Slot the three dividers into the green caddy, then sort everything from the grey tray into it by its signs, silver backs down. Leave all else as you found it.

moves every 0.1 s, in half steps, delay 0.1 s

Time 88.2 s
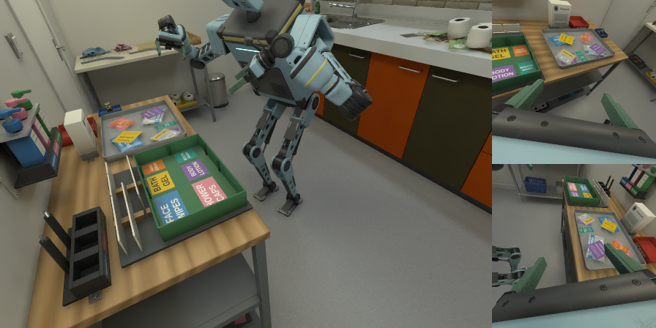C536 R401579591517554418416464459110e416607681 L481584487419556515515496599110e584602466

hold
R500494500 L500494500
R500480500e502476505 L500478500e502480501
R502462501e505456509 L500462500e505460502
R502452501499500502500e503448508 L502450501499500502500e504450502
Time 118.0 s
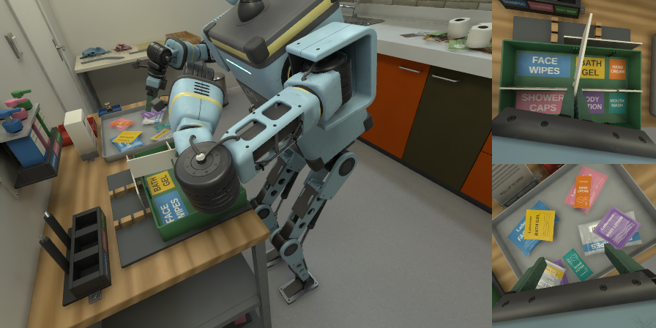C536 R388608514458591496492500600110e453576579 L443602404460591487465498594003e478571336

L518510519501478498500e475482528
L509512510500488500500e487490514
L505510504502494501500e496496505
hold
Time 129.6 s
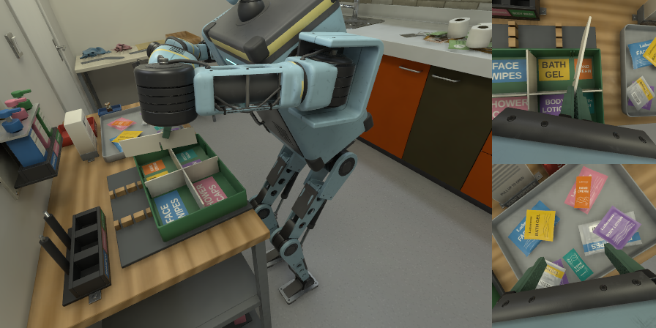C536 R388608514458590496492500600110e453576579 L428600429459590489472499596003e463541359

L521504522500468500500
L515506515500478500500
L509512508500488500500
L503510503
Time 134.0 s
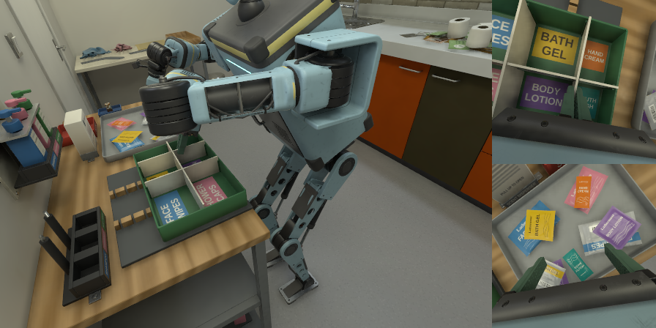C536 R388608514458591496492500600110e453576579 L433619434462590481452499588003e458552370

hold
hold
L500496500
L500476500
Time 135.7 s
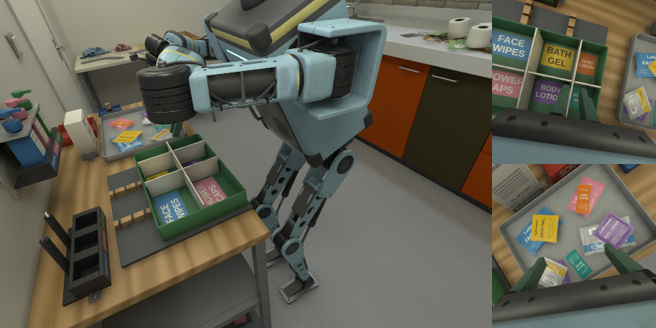C536 R388600514457590496492501600110e453572578 L433600434461590480452498588020e460544368

R501462498e504452502 L500462500e519474502
R502470501e505450502 L502470501e521480503
R502486501501500498500e505456502 L502486501501500498500e523490501
R502504501502500496500 L502504501e515510500
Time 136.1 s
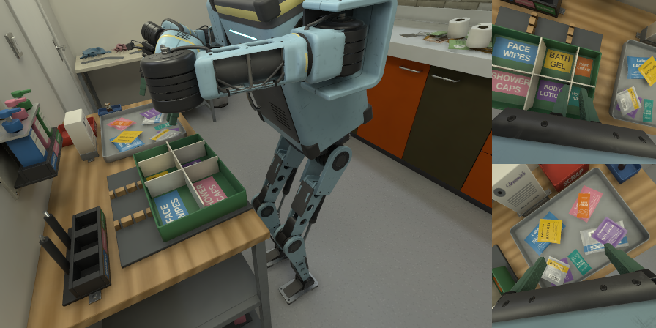C536 R388590514456590496492501600110e454561578 L433591434461590480452499588020e465538368

R500508500 L502508501501500498500
L500504500
R500494500
hold
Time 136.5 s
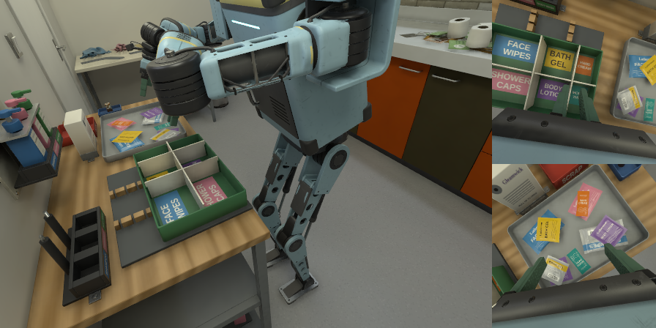C536 R388591514458591496492500600110e454558578 L433592434462591481452499588020e467540368

L502494496
L503484479498506504500
L506470457498512505500
L511456435496516509500
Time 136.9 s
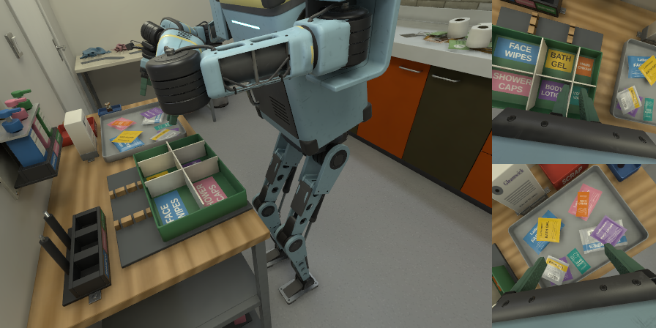C536 R388591514458591496492500600110e454558578 L433590432461590481454499589020e467539366

L514446419495518511500
L514444412495520511500
L512446412495522511500
L511454409494522513500
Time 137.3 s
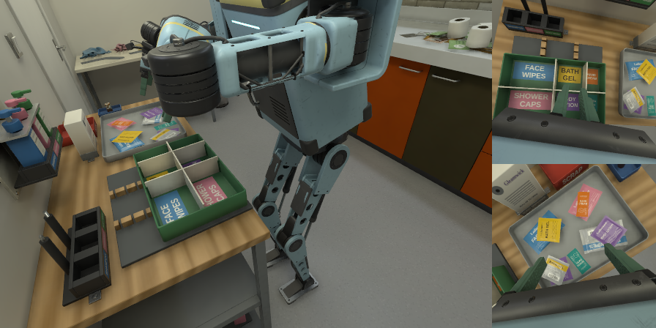C536 R388591514458591496492500600110e454558578 L436579415451586484467498594020e476532348

L511460404496522514500
L509470399497522512500e612490405
L507478398497520512500e623498414
L505486398499520513500e632510427
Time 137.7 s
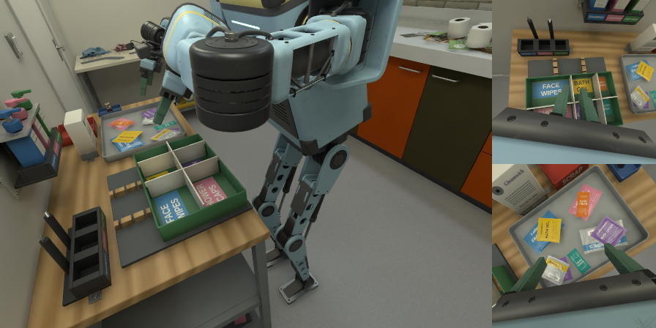C536 R388591514458591496492500600110e454558578 L439570394441580491484499599020e497528326

L507492398499520513503e640516439
L515498400499522513500e647518453
L527496403501522513506e653514469
L541498407501520512500
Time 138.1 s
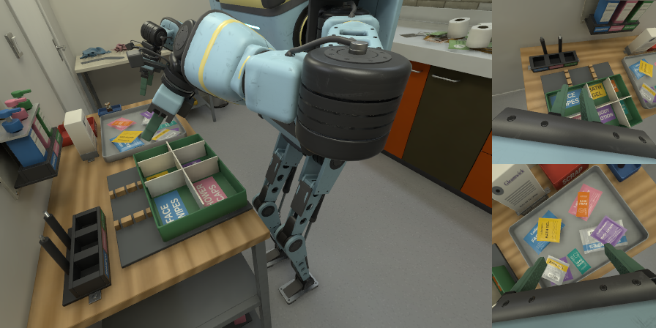C536 R388591514458591496492500600110e454558578 L441568372432574501500499600023e528531313

L555496415501520512508
L568496425501522512500
R500500500 L576498435503520512510
L583500440503520512500
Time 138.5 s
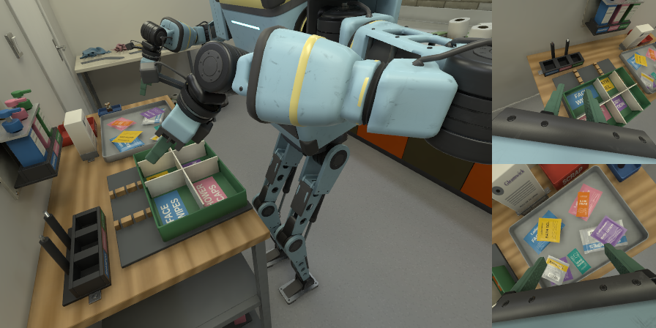C536 R388591514458591496492500600110e454558578 L452567352427567513516498599037e562533312

L587500446501520512509
L584498452502518510500e609504556
L578496456503516508504
L560496467501514507500
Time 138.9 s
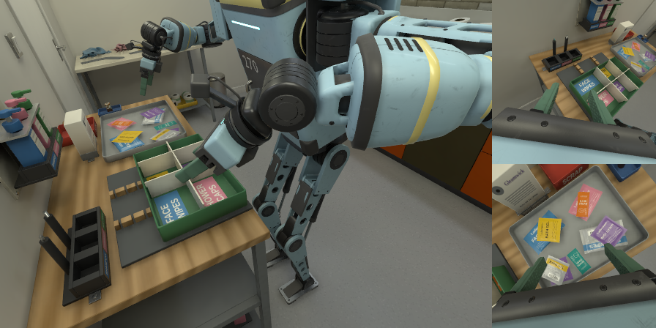C536 R388591514458591496492500600110e454558578 L471567340424560524529498596056e590533323

L542498479501510507500
L519500491501506503500
L503500497
hold
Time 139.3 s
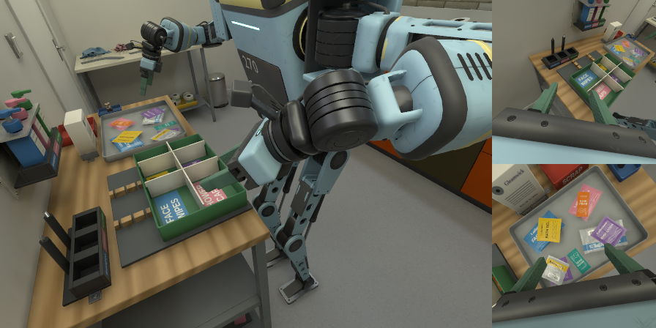C536 R388591514458591496492500600110e454558578 L481566334423556531536499593060e599535330

hold
hold
R505512485500496500491
R510530467501494498471
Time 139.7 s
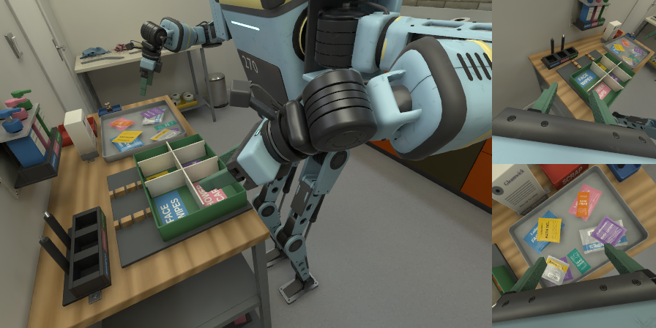C536 R388591514458591496492500600110e454558578 L481567334423556531537499593060e599535330

R515548450502490496500 L500500500
R518560434502488496474
R521564428501486498500
R521566426501486498477
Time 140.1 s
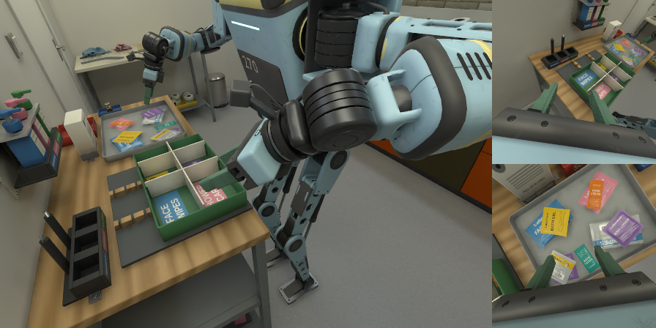C536 R391601504460592495485499599068e450565573 L481567335423557531537499593060e599535330

R522564431500486496500
R518560440500488496495
R512548464501492498500
R505532483
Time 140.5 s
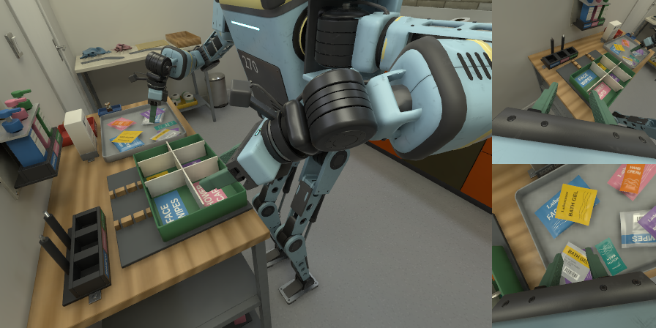C536 R395615489463593491475499597043e448579562 L481566335423557531537499593060e599535330

R502516495
hold
R499500502
hold
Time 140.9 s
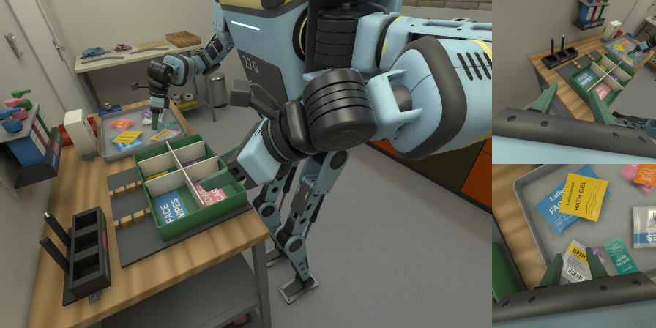C536 R396619487463593491473499596043e448582560 L481566335423556531537499593060e599535330

hold
hold
R490512498
R478524495
R470534493497500501500
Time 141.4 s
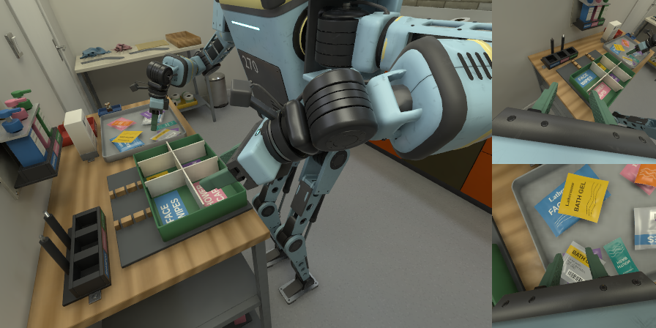C536 R394621486464593491473499596043e448582560 L481566335423556531537499593060e599535330

R470538493
R480536496
R493530497
R500524500
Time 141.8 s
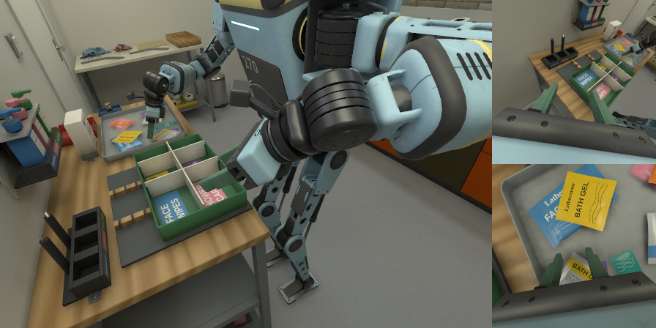C536 R389629485463592490473500596043e448585557 L481566335423556531537499593060e599535330

R500518500
R500514500
R500510500
hold
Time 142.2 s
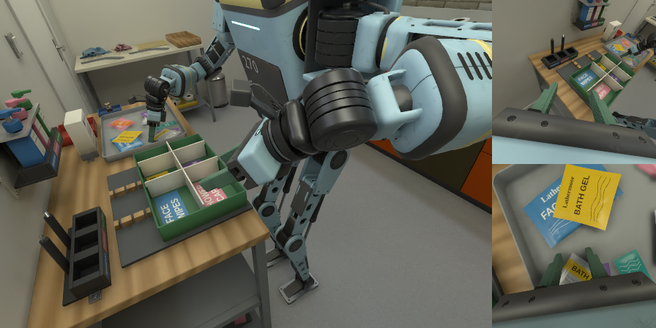C536 R389632485463592490473500596043e449586557 L481566335423556531537499593060e599535330

R500508500
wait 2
R502504501
R502500501498500499460
R502500501498502499460
R501500498500500500465
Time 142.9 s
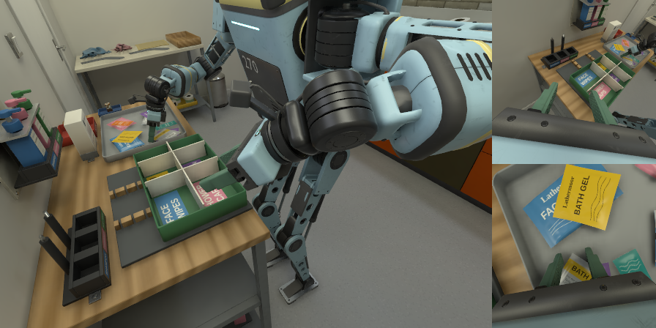C536 R389632486463592490473500596036e449586557 L481567334423556531537499593060e599535330

R501500498
hold
hold
hold
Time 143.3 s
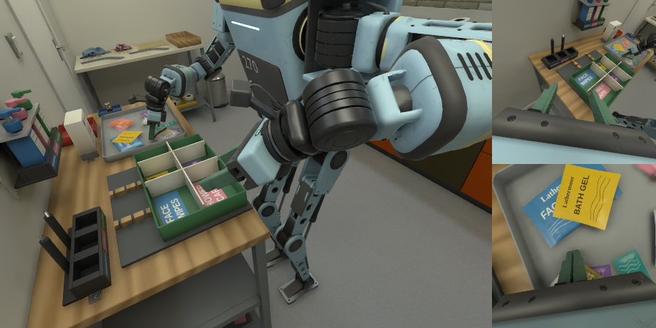C536 R389632485463592490473499596002e449586557 L481566334423556531537499593060e599535330

hold
hold
R500484500
R500464500
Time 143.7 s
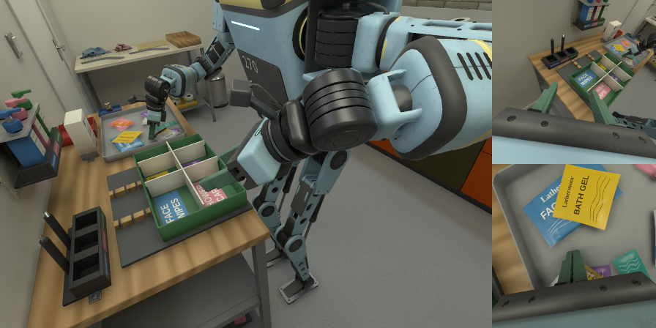C536 R389632485463592490473500596002e449586557 L481566335423556531537499593060e599535330

R504444502
R507430503
R512418503
R514414502
